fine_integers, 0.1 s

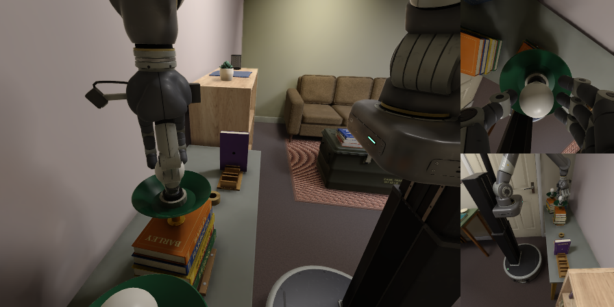R 553 198 293, 0 0 -100, 48 -88 0, 63, tips 0 -45 176, 30 41 178, 0 42 178, -30 42 178. Base. Camera 385 532 510, 13 -88 -46, -99 -16 2
55307,19822,29335,-30427,-7754,-42,6321,0,-4451,17604,3034,4141,17814,0,4200,17843,-3035,4188,17788,0,0,0

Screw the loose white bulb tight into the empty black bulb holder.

55308,19738,29322,-27707,-14762,-33,6223,0,-4466,17600,3034,4127,17824,0,4156,17838,-3034,4197,17781,-1,1,-2
